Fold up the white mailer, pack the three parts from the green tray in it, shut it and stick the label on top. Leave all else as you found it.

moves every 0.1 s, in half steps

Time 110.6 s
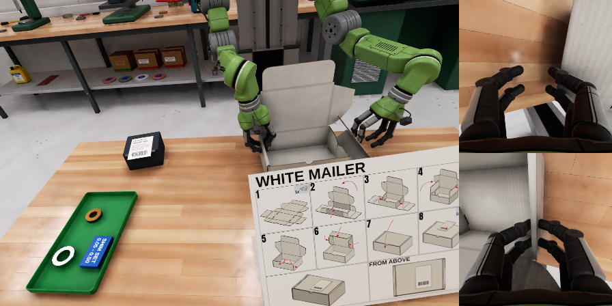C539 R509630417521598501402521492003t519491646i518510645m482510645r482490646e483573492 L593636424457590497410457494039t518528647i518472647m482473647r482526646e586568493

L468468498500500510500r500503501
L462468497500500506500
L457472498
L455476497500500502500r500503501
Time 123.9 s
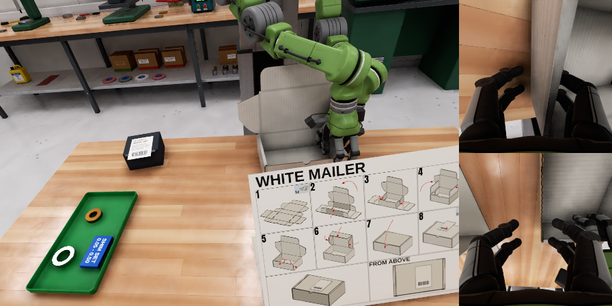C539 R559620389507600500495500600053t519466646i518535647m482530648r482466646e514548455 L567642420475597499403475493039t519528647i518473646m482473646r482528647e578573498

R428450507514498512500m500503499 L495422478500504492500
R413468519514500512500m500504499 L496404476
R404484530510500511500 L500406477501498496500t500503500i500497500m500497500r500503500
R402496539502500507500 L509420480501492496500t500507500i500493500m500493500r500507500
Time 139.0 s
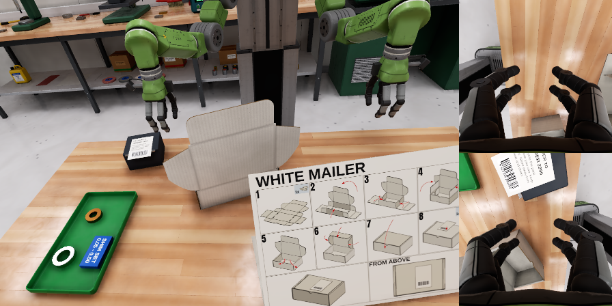C539 R432606429500600499512501599060t519462646i518538647m482538647r482462646e469564494 L596605419500600501498501400052t519534647i518466646m482466646r482534647e581565491

R447490540502474499500
R476496523502486500500
L502500500
hold
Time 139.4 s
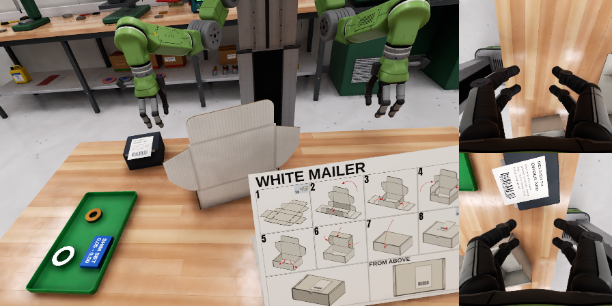C539 R427605433500600500502500600060t519462646i518538647m482538647r482462646e468562495 L597605419500600501498501400052t519534647i518466646m482466646r482534647e581565491

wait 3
R501498502 L501498502
hold
hold
L501500502
hold
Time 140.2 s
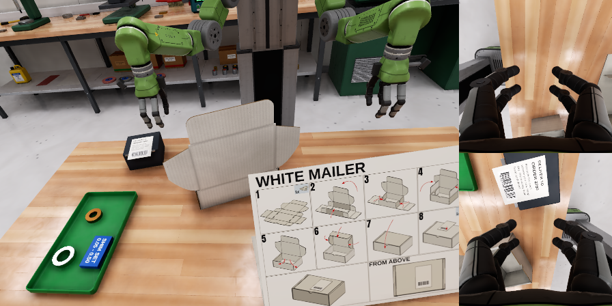C539 R427605433500600500502500600060t519462646i518538647m482538647r482462646e468562495 L597605419500600501498501400052t519534647i518466646m482466646r482534647e582565491

hold
B501495503
B502487509
B504477515
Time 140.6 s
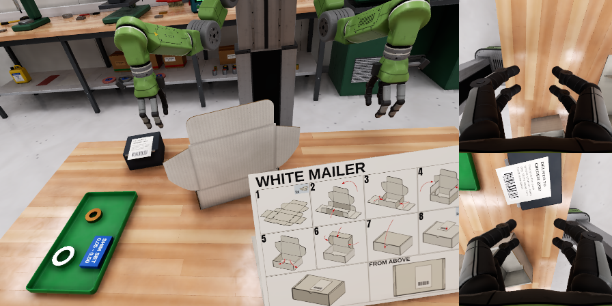C539 R427604431499600500500500600060t519462646i518538647m482538647r482462646e466562494 L597605420500600501499501400052t519534647i518466646m482466646r482534647e580565492

B506469521
R490504500 B509461526
B511453531
B512447535
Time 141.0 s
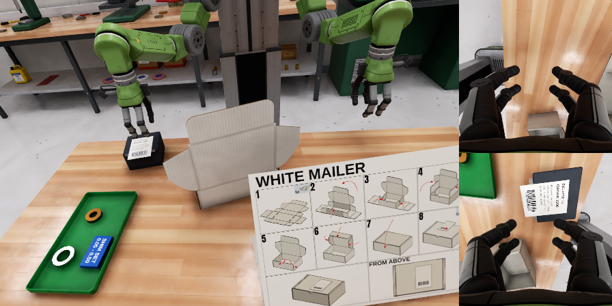C539 R416605419500600500492500600060t519462646i518538647m482538647r482462646e453562486 L587605422500600501507500400052t519534647i518466646m482466646r482534647e566565492

B513443538
B513441540
B514439542
B514438542
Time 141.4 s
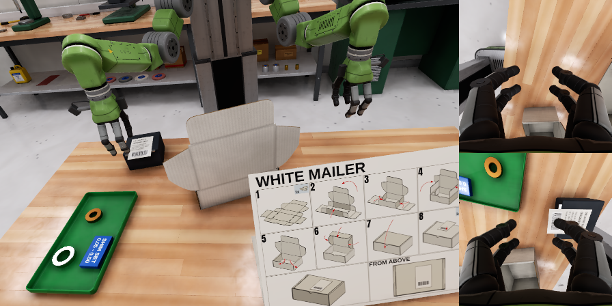C539 R405605400500600500480500598060t519462646i518538647m482538647r482462646e433562472 L574605424500600501520500402052t519534647i518466646m482466646r482534647e546565491

B514439541
B514441539
B513445537
B511450534
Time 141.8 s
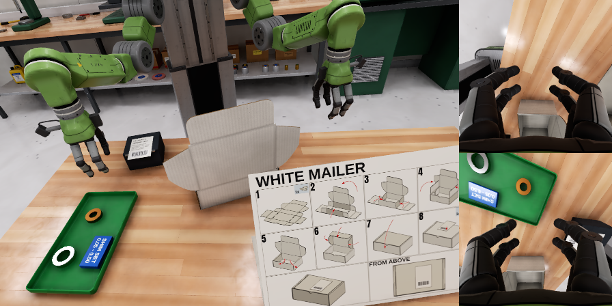C539 R395605381500600500469500595060t519462646i518538647m482538647r482462646e416562455 L560605424500600501531501405052t519534647i518466646m482466646r482534647e525565487

B509457530
B508464525
B506472519
B504481512
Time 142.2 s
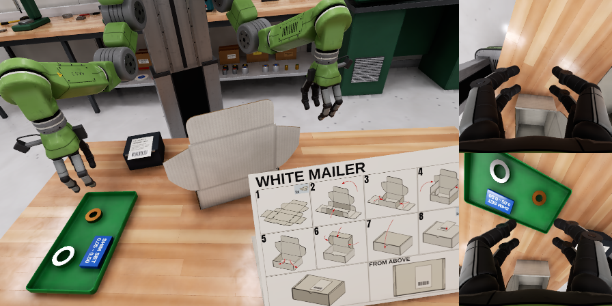C539 R392605369500600500463500593060t519462646i518538647m482538647r482462646e406562444 L553605424500600501537501407052t519534647i518466646m482466646r482534647e512565484

B502490506
hold
hold
hold
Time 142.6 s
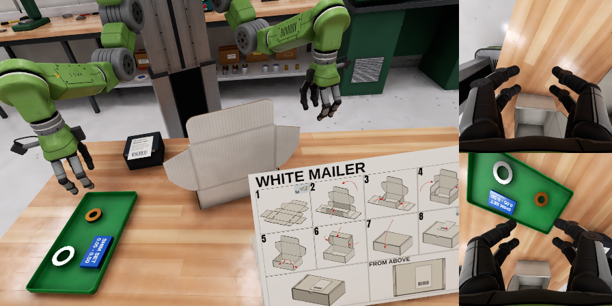C539 R392605369500600500462500593060t519462646i518538647m482538647r482462646e404562442 L553605424500600501538501407052t519534647i518466646m482466646r482534647e510565484

hold
hold
R494506500t500501500i500499500m500499500r500501500
R483532502500504500500t500502500i500497500m500497500r500503500
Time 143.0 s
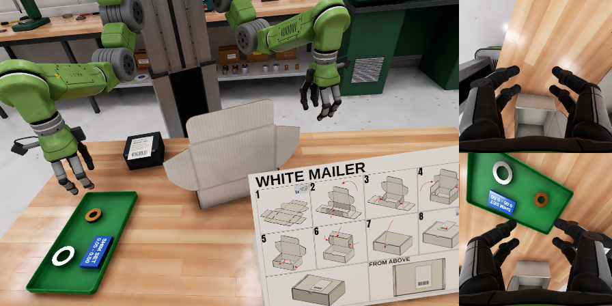C539 R391606368500600500462500593059t519462646i518538647m482538647r482462646e404563442 L553605424500600501538501407052t519534647i518466646m482466646r482534647e510565483

R472558503500508500500t500511499i500485498m500485498r500515498
R468570504500508500500t500502500i500497500m500497500r500503500
R466570504498508500500t500511498i500485497m500485497r500515497
R466572504498508500500t500496501i500505501m500505501r500495501
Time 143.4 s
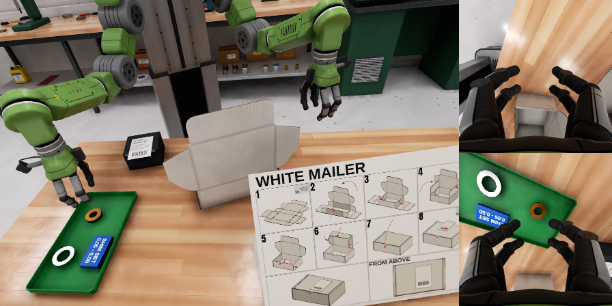C539 R384621369501600500468500595040t519471646i518527645m482527646r482473645e403568443 L553605424500600501538501407052t519534647i518466646m482466646r482534647e510565483

R467568502498508501500
R479542503
R493514502m500504500
R500500502500500500500i500502500
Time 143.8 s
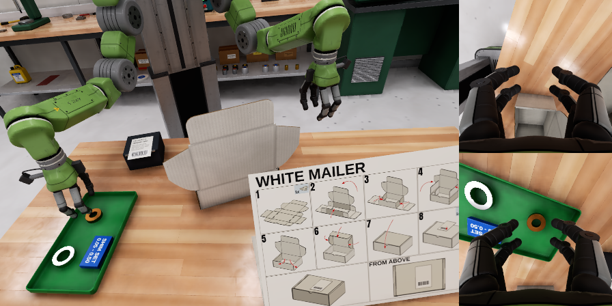C539 R380629369500600500471500596053t519465647i518534647m482534647r482466647e402570443 L553605424500600501538501407052t519534647i518466646m482466646r482534647e510565483

hold
hold
hold
hold
R499522504
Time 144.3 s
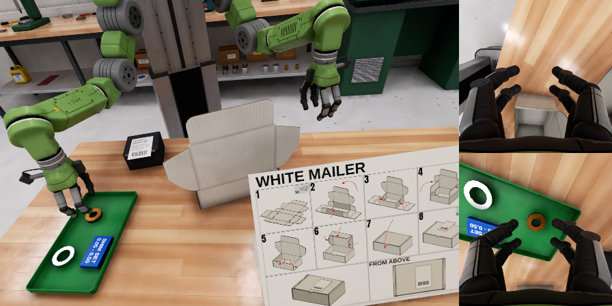C539 R380629369500600500471500596054t519465647i518535647m482535647r482466647e402570443 L553605424500600501538501407052t519534647i518466646m482466646r482534647e510565483

R499546504
R499550504
R500542502
R500536502
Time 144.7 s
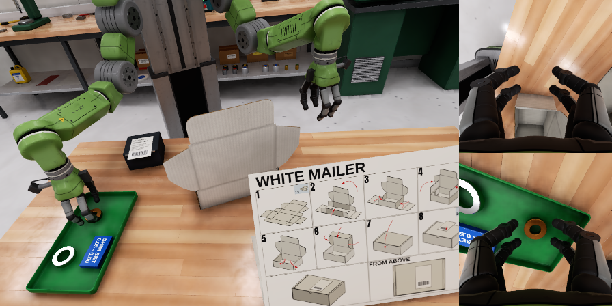C539 R380639369500600500471500596054t519465647i518535647m482535647r482466647e402572443 L553605424500600501538501407052t519534647i518466646m482466646r482534647e510565483

R500530502
R500518502
R500504502
hold
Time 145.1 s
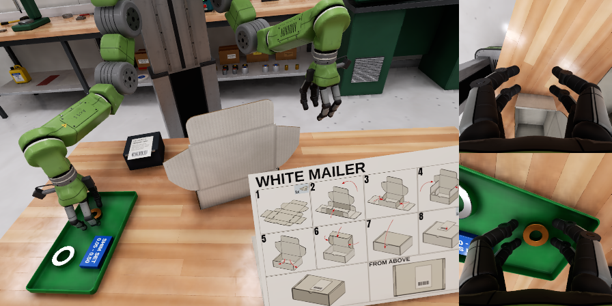C539 R380643369500600500471500596054t519465647i518535647m482535647r482466646e402573442 L553605424500600501538501407052t519534647i518466646m482466646r482534647e510565483

Rt500503500i500497500m500497500r500503500
Rt500506500i500495500m500495500r500505500
hold
Rt500506500i500495500m500495500r500505500
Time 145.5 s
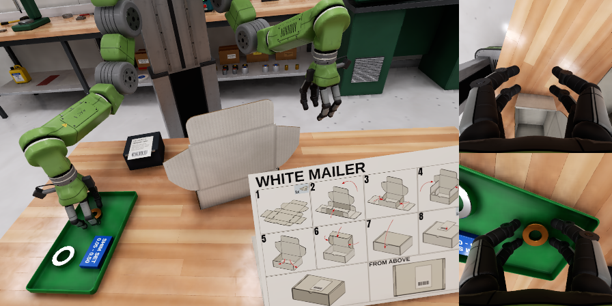C539 R380643369500600500471500596046t519470647i518532647m482531647r482469647e402573443 L553605424500600501538501407052t519534647i518466646m482466646r482534647e510565483

Rt500506500i500495500m500495500r500505500
Rt500506500i500495500m500495500r500505500
Rt500506500i500495500m500495500r500505500
Rt500506500i500495500m500495500r500505500
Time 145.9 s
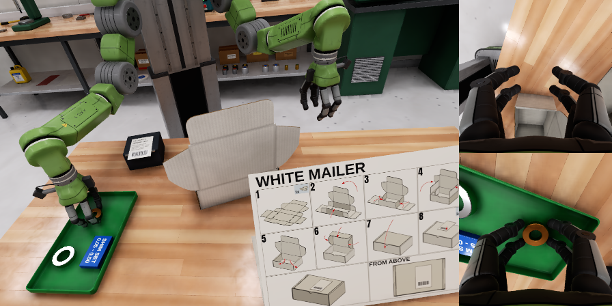C539 R380643369500600500471500596035t519476647i518527647m482526647r482474647e402573443 L553605424500600501538501407052t519534647i518466646m482466646r482534647e510565483

Rt500506500i500495500m500495500r500505500
Rt500506500i500495500m500500499r500499500
Rt500506500i500495500m500501500r500499500
Rt500501499i500495500
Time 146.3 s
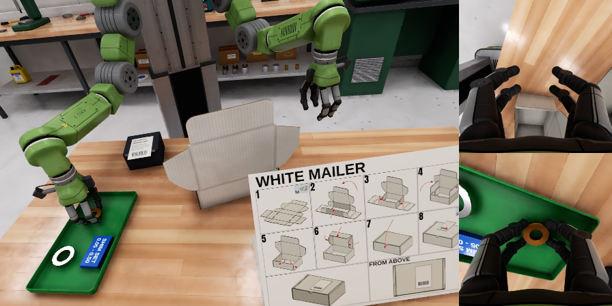C539 R380643369500600500471500596024t519482647i518522647m482526647r482475647e402573443 L553605424500600501538501407052t519534647i518466646m482466646r482534647e510565483

Rt500503499i500498500m500498500r500502500
Rt500509497i500490497m500487497r500512497
Rt500516494i500482493m500479493r500521493
Rt500518492i500476489m500473490r500525490
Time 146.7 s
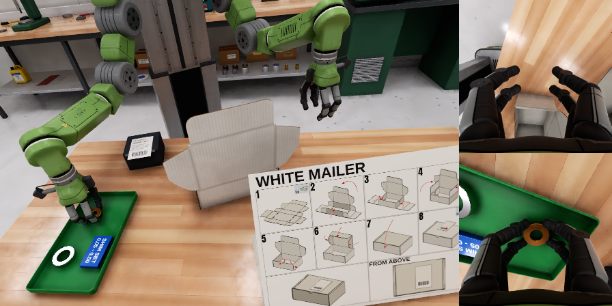C539 R380643369500600500471500596018t519484646i518519646m482525646r482478646e402573443 L553605424500600501538501407052t519534647i518466646m482466646r482534647e510565483

hold
Rt499516493m500474490r500523491
Ri500479491m500475491
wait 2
R505476503
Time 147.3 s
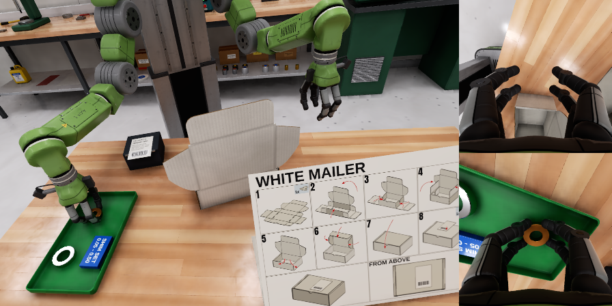C539 R380643369500600500471500596014t520487645i518517645m482524646r482478646e402573443 L553605424500600501538501407052t519534647i518466646m482466646r482534647e510565483

R515452506
R532444510
R552450515
R574454518
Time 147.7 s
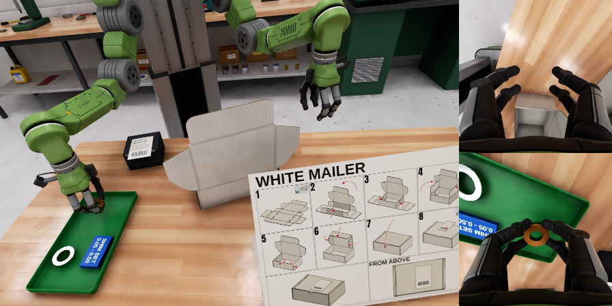C539 R387633371500600500471500596014t520487645i518517645m482524646r482478646e404572446 L553605424500600501538501407052t519534647i518466646m482466646r482534647e510565483

R588458518
R595462518
R597462518
R595462524
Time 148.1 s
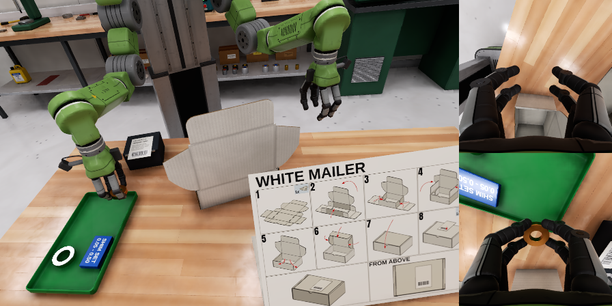C539 R407625375500600500471500596014t520487645i518517645m482524646r482478646e407571451 L553605424500600501538501407052t519534647i518466646m482466646r482534647e510565483

R593464532
R593472540
R593478542
R596484538
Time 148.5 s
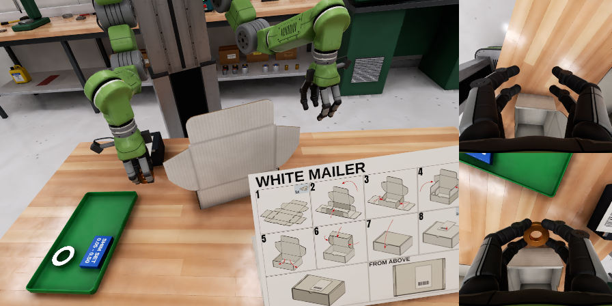C539 R426619382499600500471500596014t520487645i518517645m482524646r482478646e409570456 L553605424500600501538501407052t519534647i518466646m482466646r482534647e510565483

R600492535
R601496532
R602498528
R602500528
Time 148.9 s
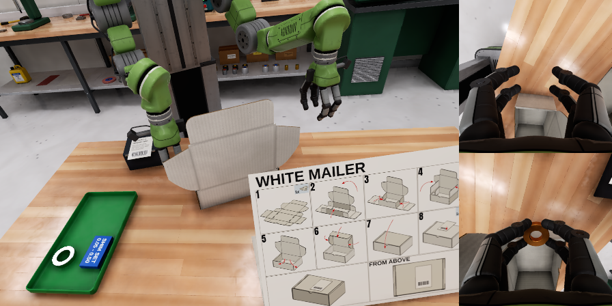C539 R448618389499600500471500596014t520487645i518517645m482524646r482478646e411571455 L553605424500600501538501407052t519534647i518466646m482466646r482534647e510565483

R604500530
R604498530
R602498530
R602498530
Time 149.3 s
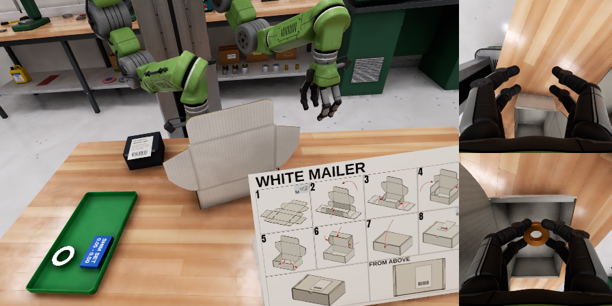C539 R470618395499600500471500596014t520487645i518517645m482524646r482478646e419571450 L553605424500600501538501407052t519534647i518466646m482466646r482534647e510565483

R602500530
R600500527
R595504526
R579520522
